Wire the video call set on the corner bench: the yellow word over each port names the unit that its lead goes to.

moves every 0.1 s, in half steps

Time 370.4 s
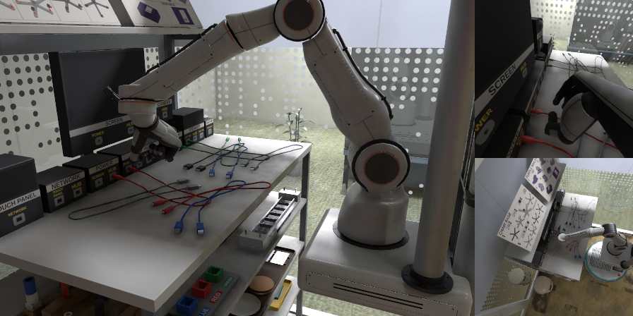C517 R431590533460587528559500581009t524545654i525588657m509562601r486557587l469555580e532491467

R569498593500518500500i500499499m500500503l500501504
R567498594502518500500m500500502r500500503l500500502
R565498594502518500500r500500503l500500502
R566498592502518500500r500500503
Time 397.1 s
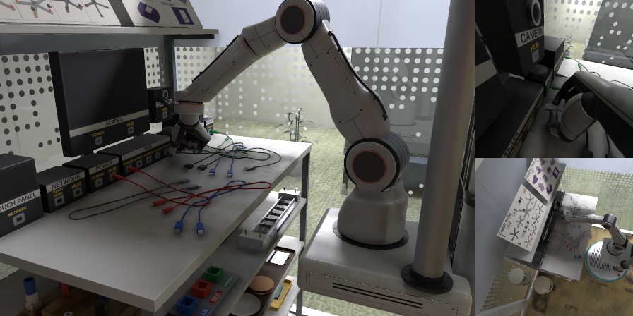C517 R444600581454587520541500591003t524550653i525584656m509564589r485561579l469560572e536493486

Rt501504499i501495498
hold
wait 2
R502500502
hold
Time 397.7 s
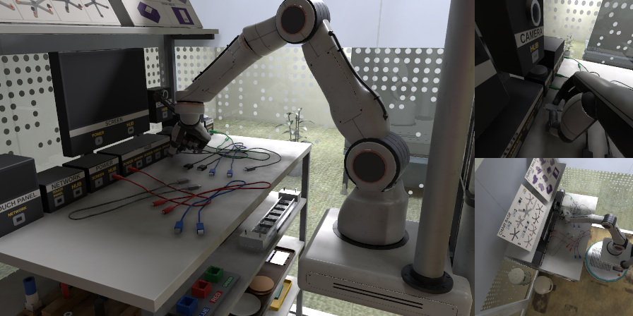C517 R445600582455587520541500591003t524550654i525584656m509564589r485561579l469560572e536493486

R502498500
hold
hold
hold
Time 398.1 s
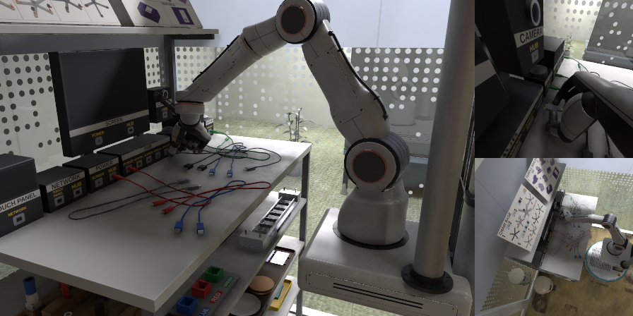C517 R445600582454587520541500591003t524550654i525584656m509564589r485561579l469560572e536493486

R496500500505498508500
R492500503507496514500
R492502503505496510500t501505498i501494497
R492498503
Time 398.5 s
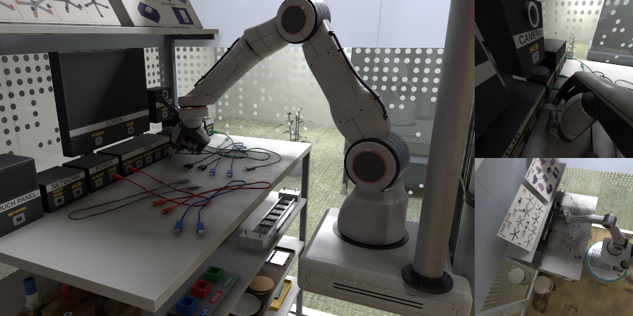C517 R443601582449583522539499592003t524550654i525584656m509564589r485561579l469560572e537493486

R492498503
R492498503
R494498502
Rt501506498i501493497
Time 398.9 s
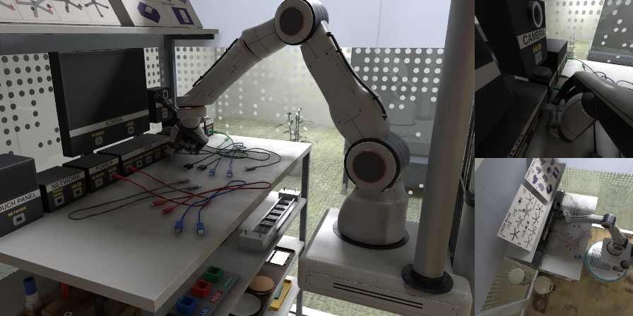C517 R441601583449583522539499592003t523550653i525584656m509564589r485561579l469560572e536494486

Rt502507498i502492497
Rt502509497i502491496
Rt502512495i502487494m500500501
R496498498500504500500t504520491i504480489m500499502r500500501l501499501
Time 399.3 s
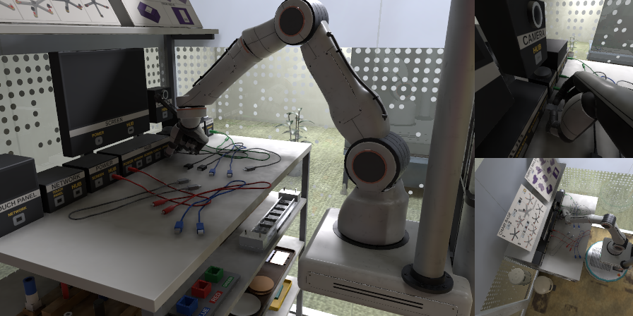C517 R441601583449583522539499592002t523550653i526584656m509564589r485561579l469560572e536494486

R492500499500508502500t505527486i506474484
R488502497503510508500m499500500
R486502497505508512500i497474484m500501499r500501499l500500499
R490502501502506502500t507526486i505472482
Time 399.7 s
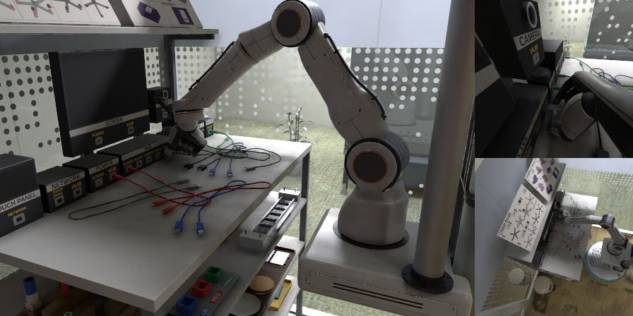C517 R440601584446580527546500589001t522552653i525584657m509564590r486561580l469559573e534495486

R492494501497502490500
R492490501495500484500
R490492501493498484500
R492496501498498496500
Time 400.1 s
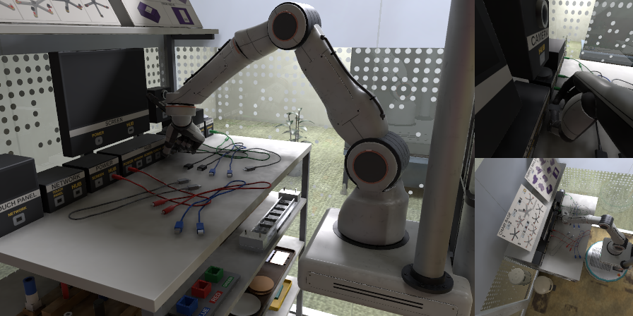C517 R439600584454586524546500589001t521552653i525584657m509564589r486561580l468559572e532497487

R494500500505498508500
R494500498
R494498498502500504500
hold
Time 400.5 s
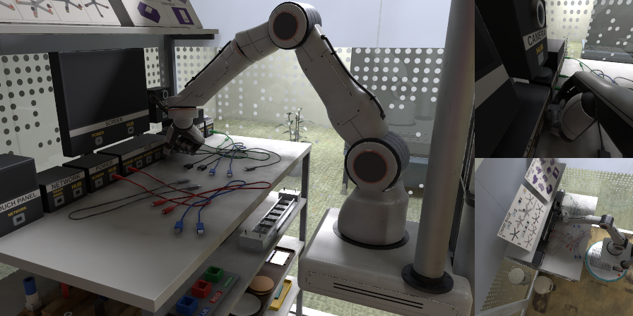C517 R439601584450583526546500589001t521552653i525584657m509564589r486561580l468559572e532496487

R494496498
hold
hold
hold
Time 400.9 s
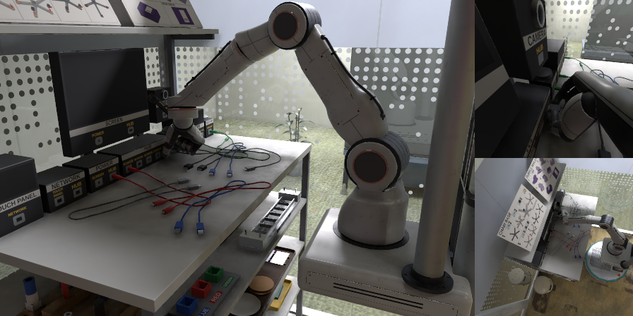C517 R439601584450583526546500589001t521552653i525584657m509564589r486561580l468559572e532496487

R498498498t507524487i506473484
R502498498t505515493i503483490m500498505r500499502l501499502
Rt504500499i501497497m500497511r500498506l501497507
R502498498t503493502i500504500m500499509r500497508l501497511
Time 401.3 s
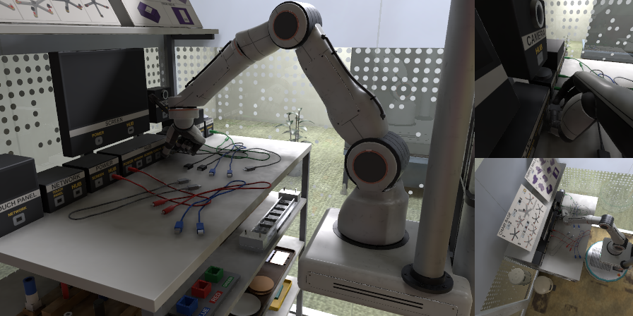C517 R439601584450583526546500589001t523550653i525585656m509561597r486560584l469557577e532496487

R510498495t502493502i499505501m500500505l501498509
R520498493500500498500t501493502i499504501m500500503
R528498492496508494500t500497500m500500503r500500503l501500502
R526500492493516488500t500500499m499500503
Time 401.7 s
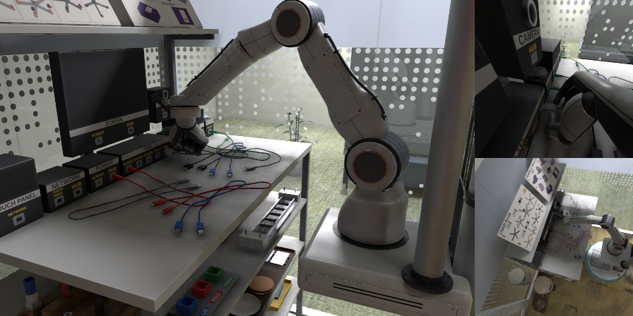C517 R443601583453584526549500587011t525543655i525590657m509562602r486558590l470555584e534495486

R520502493493516488500t500501500i500499500m499500503r500500503
R514502493493514490500m500500503r500500503
R510500495496508494500
R504500498r500499502
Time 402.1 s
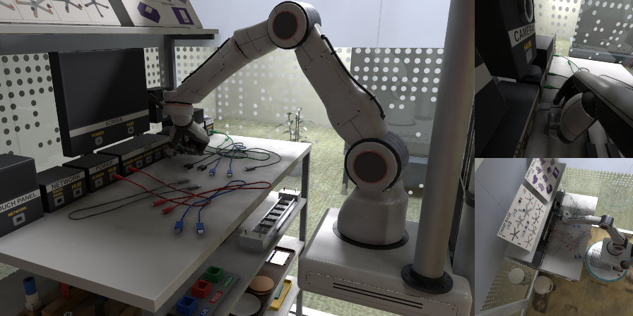C517 R446601582460588527556500583010t525544655i525589657m509561605r486558593l470556584e532496486

hold
hold
R502498504t500502500i501496500
R502498506t500505500i501494500
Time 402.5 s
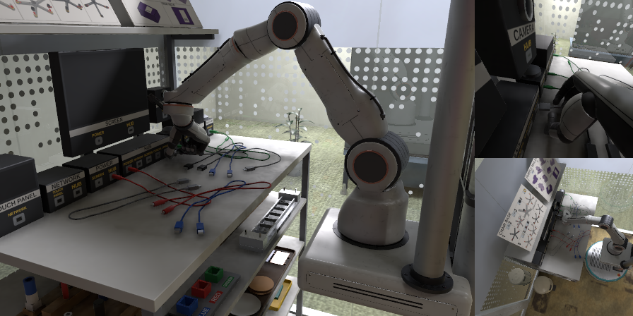C517 R446602582461588527556500583008t525545655i525587657m509561605r486557594l470556584e532496486

Ri501494500
Rt500504500i501494500
Rt500503500i501494500
Ri500494500
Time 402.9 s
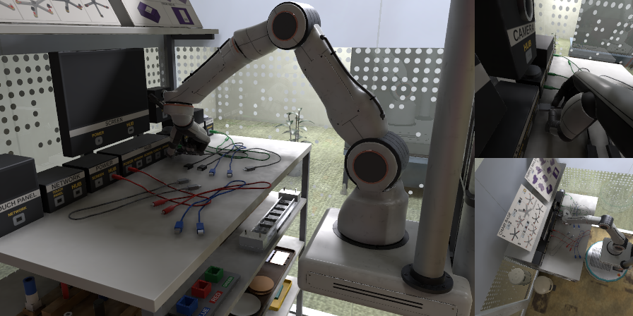C517 R446602582461588527556500583000t525550655i526580658m509562605r486557594l470556584e532496486

Rt500499499i500498499
R500498500t500507497i501493496m500500498r500500498l500500499
R498498496t501513494i502487493m500500495r500500496l501500496
R494498494t502518492i503484491r500500496
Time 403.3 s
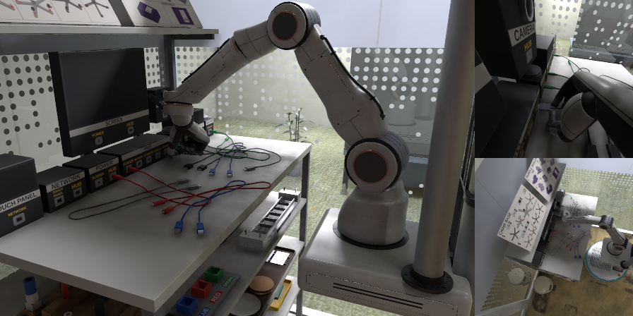C517 R446602582461588526556500583000t524550655i526577657m509562601r486557591l470556582e532496486

R494498496m500500495r500500496l501501496
R492498501m500500496r500500496l501501496
R490498503m500500496r500501496
R488496503m500500496r500501496l500501497
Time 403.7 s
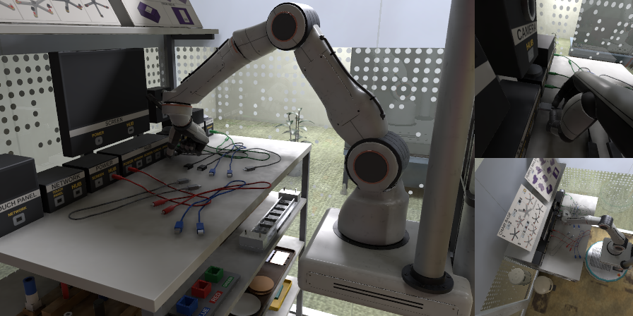C517 R445602582461588526556500583000t523551655i526578657m509562597r486557586l470557578e531497486

R486496503m500500496r500501496l500501497
R484496503m500500496r499501496l500501497
R482496505m500501496r499501497l500501497
R480494505
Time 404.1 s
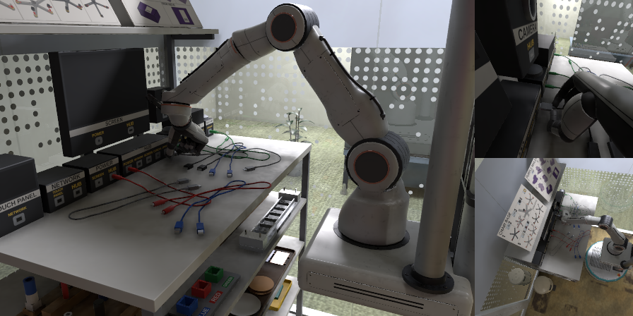C517 R445602582461588526556501583000t522552654i526578657m510562592r486558582l469558574e530497487

R478494506i503484491m500502498r500502498l500501498
R476496506
hold
Rm500500499r499502499
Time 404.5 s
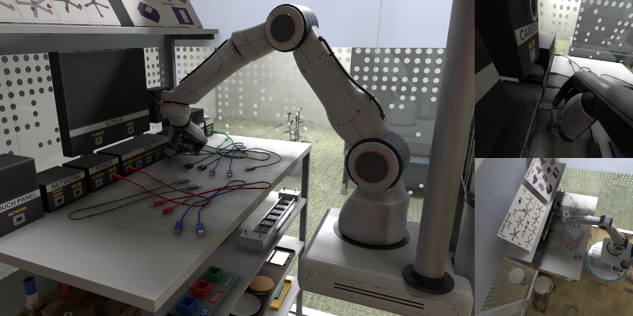C517 R444602582460588526557501582000t521552654i526579657m510564590r486560580l469559572e530498487

hold
hold
R482496503
hold
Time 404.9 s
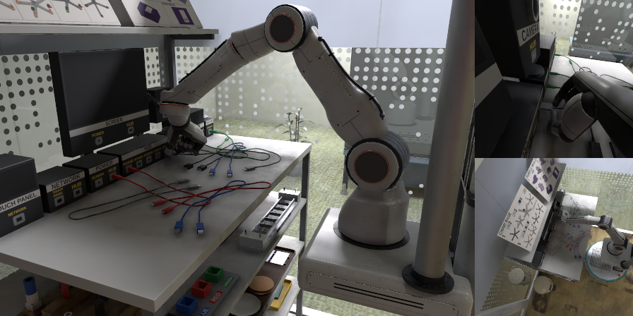C517 R443602582460588526557501582000t522552654i526579657m510564589r485561579l469559572e530498487

R482494503
R482494501
R482496503
R482498503
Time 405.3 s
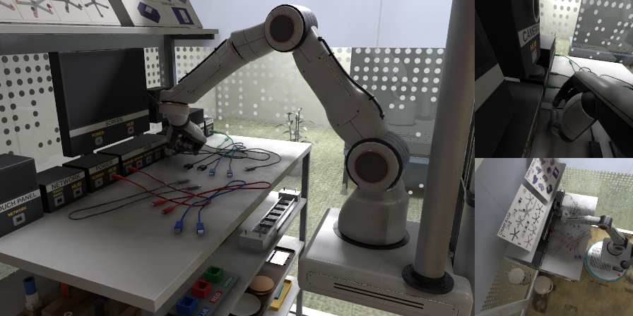C517 R443602582461588527557501582000t522552654i526578657m510564589r485561579l469559572e530498487

hold
hold
R482498505
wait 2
R492498501t504513494i503486493m500500501r500500501l500500501
R502498498500498498500t503504497i501497496m499499507r500499502l501500504
R504498496t502493500i499509499m499497511r500498507l501497509
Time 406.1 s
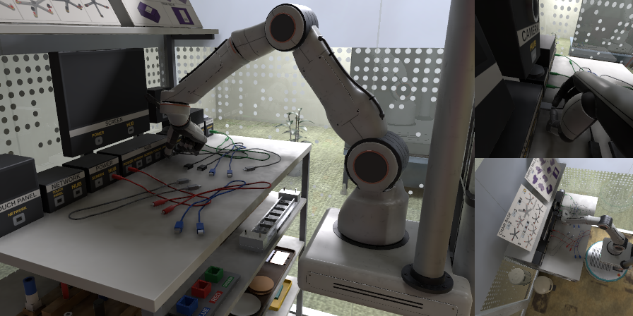C517 R443602582461588526556501583000t523552654i526579656m509563593r485560582l469559574e530497487

R506498496t501490500i497513500m500500509r500498508l501497510
R512496493t501489501i498513501m500500505
R516496493t500494501i499507501m500500503r500500503l501499504
R521486491i500501500m500500503r500500503
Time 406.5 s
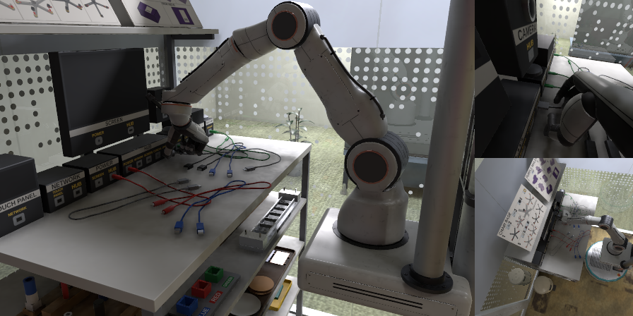C517 R445601581461588526556500583015t524541654i524593657m509562601r486559589l469556584e531496486

R531474488m500500503r500500503
R549462481t500501500m500500503
R562458476498496498500m500500503r500499502
R580468470495488492500
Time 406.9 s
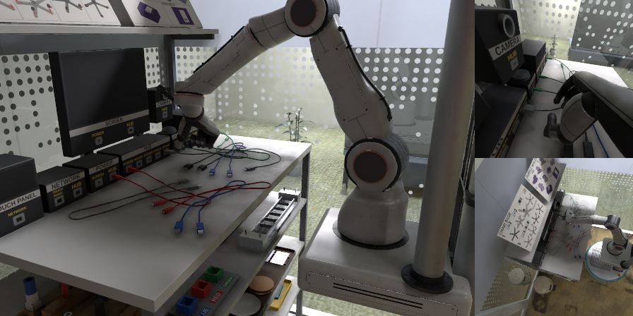C517 R457594576461589525554500584014t524541655i524592656m509562605r486558592l470555584e541490481

R592482470493480488500
R588492472493474486500r500499501
R577494477493472484500
R565496479493470482500
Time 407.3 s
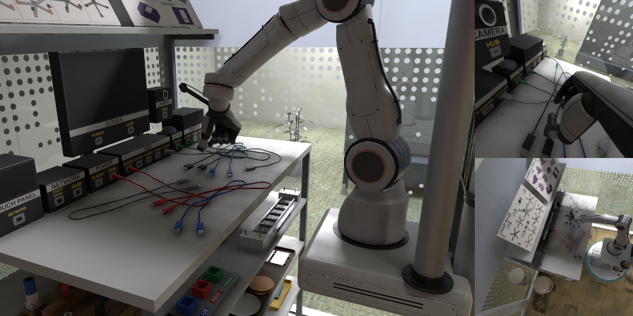C517 R473592570466593515539500592014t524542655i525592656m509562605r486557594l470555584e556483473

R557494480493468482500
R551494482495466484500
R549494485497466486500
R547496485497466490500
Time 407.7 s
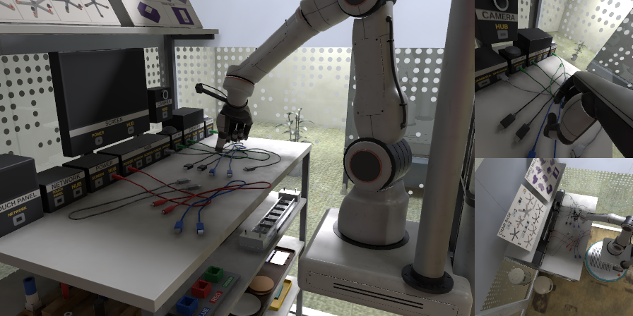C517 R486592565475597503512500599014t524542655i525592656m509562605r486557594l470555584e566480468

R545498485498466494500
R541498487500466496500
R537496487500468500500
R531498490498474502500
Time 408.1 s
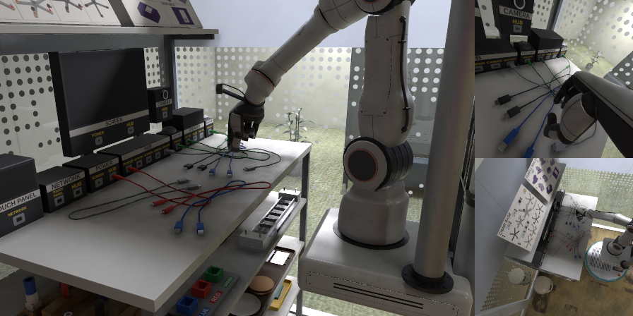C517 R494592562477597497487500599014t524542655i525592656m509562605r486557594l470555584e573479462

R526498492498480504500
R522498494498482504500
R522500494498484504500
R520500495498484504500
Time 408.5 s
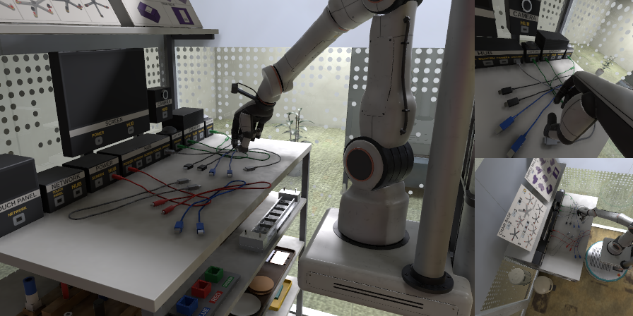C517 R499592560474596493474501597014t524542655i525592656m509562605r486557594l470555584e576479459

R520500493498486504500
R518500495498486506500
R518502495496486506500
R518502495496484506500
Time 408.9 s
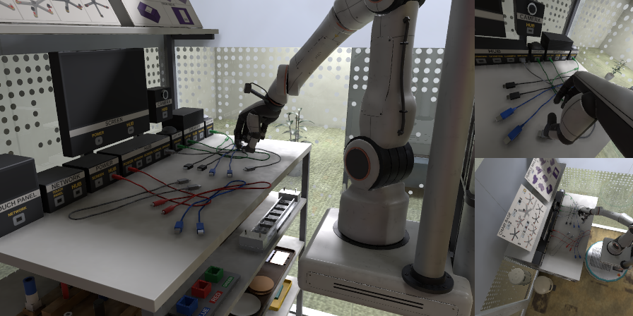C517 R503592559472595488464501593014t524542655i525592656m509562605r486557594l470555584e577479458

R522504492497482508500
R526506492495478510500
R528508492493476513500
R531510490491472515500
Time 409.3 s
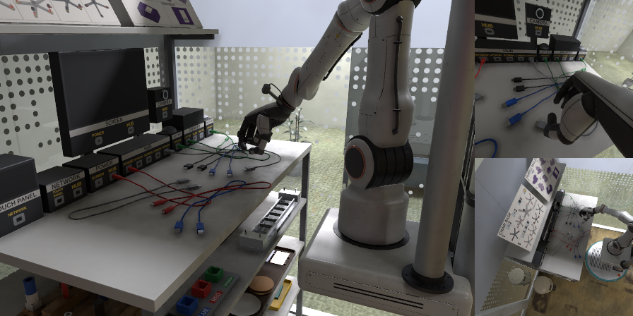C517 R507593557467593481451501587014t524542655i525592656m509562605r486557594l470555584e576479461

R535512488489472517500
R537516489489474515500
R533518490491478511500
R522512492494488506500
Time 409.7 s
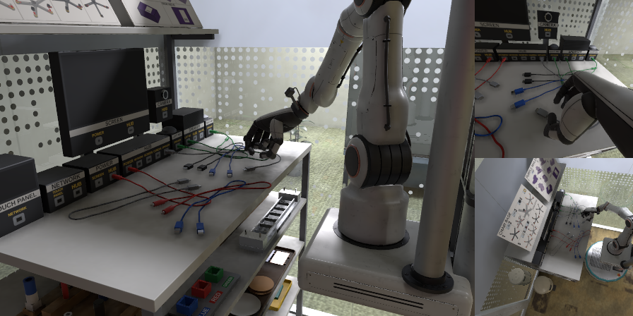C517 R514595554462587469436500577014t524542655i525592656m509562605r486557594l470555584e575480471

hold
hold
hold
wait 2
R500500498
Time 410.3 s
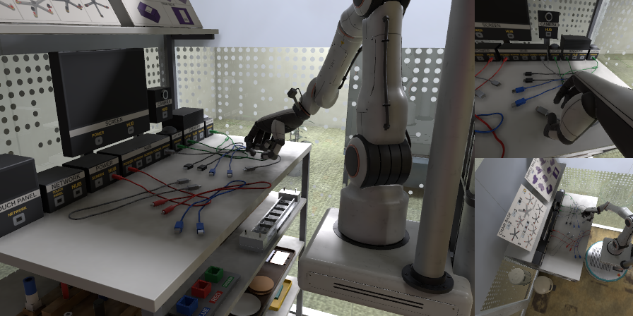C517 R515596554462587467435500576014t524542655i525592656m509562605r486557594l470555584e575480472

R498500498
hold
hold
R498502498
R487508487500496500500t500501499i500498499
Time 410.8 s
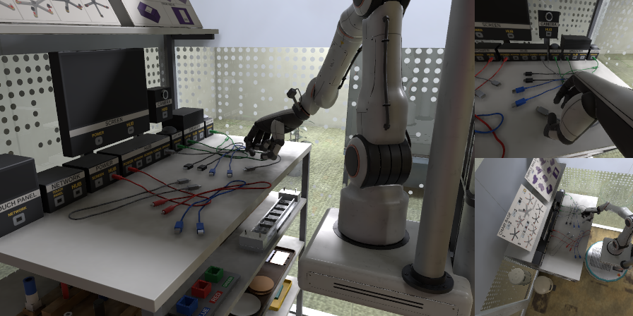C517 R514596554462587467435500576014t524542655i525592656m509562605r486557594l470555584e574480472

R476518476500494500500t501506498i501494498m500500497r500501497l501501498
R476530476500494500500t500502499i500498499m499500500r500501500l501500500
R485536483500496500500t501506498i501494498m500500497r500500497l500500498
R493532492500498500500t500497501i500502501m500500502r500499502l500500501
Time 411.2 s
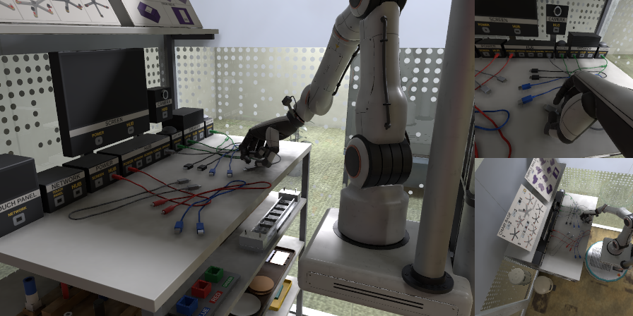C517 R510602549464587466431500573008t525546653i525588655m509562604r486558592l470556583e573481475

R498524496l500500501
R500514498i499503502r500500502
hold
Rt499499502i499502502
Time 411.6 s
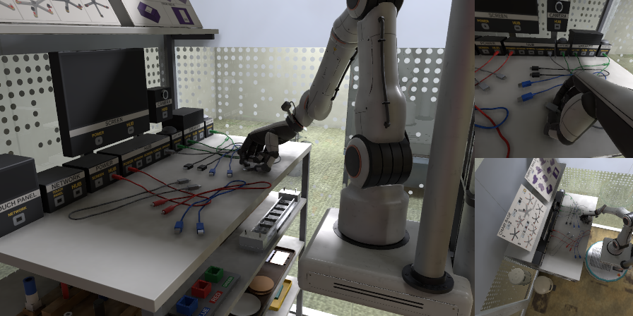C517 R510605549463587466431500573010t525544654i525589655m509562605r486557594l470556584e573481477

Rt499498502
Rt499503501i499499501
Rt499505501i500496501
hold
Ri500496500
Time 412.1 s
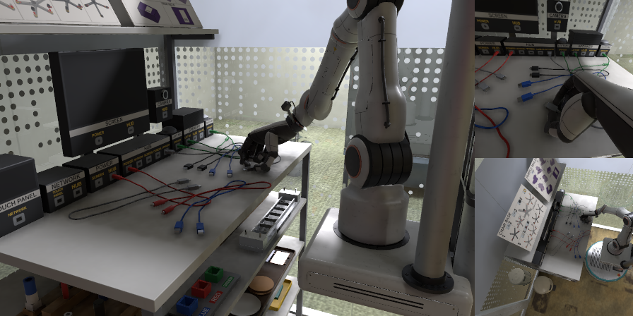C517 R510605549463587466431500573005t525547655i525586656m509562605r486557594l470556584e573481477

Rt499499500i500499500
Rt499502498i500496498m500500499r500500499l501500499
Rt500507496i502492496m500500495r500500496l501500496
Rt500512495i502489495
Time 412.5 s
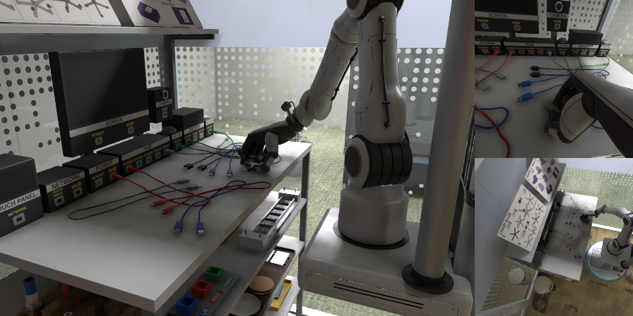C517 R510605549464587466431500573003t526548653i526584655m509562603r486557592l470556583e573481477

R500502498m500500495r500500496l501501496
R500486498i501490496m500500496r500500496l501501496
R500466498t501511496i502489496m500500496r500500496
R500438500504506496500t502509497i502490496m500500496r500501496l500501497
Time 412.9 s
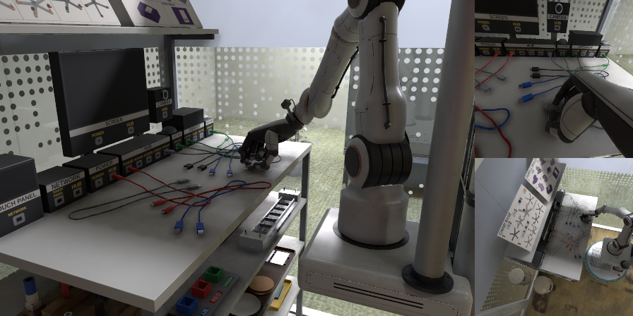C517 R510603549464587466431500573002t524549653i526584655m509562598r486557587l470557578e573481474

R497422508507516491500t501508497i501492496m500500496r500501496l500501497
R482432533511522487500t501509497i501491496m500500496r500501496l500501497
R466454560511528483500t502511496i502489495m500500496r499501496l500501497
R459478573511528483500m500501497
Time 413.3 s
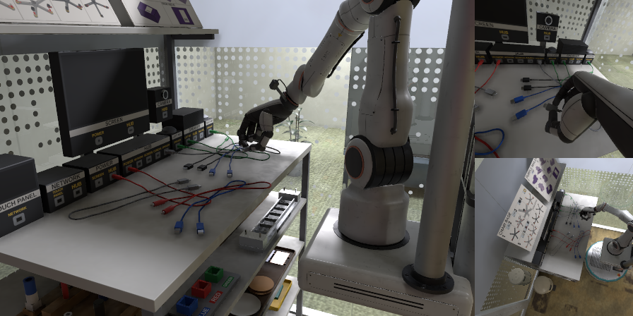C517 R506589556467592477444501583002t525549654i525583656m509562592r486558582l470558574e575479462

R459490575511528485500t502513495i502487494m500501497r499502498l500501498
R463498567509528487500m500502498l500501499
R468498556507524489500
R472498552507522491500r500502499
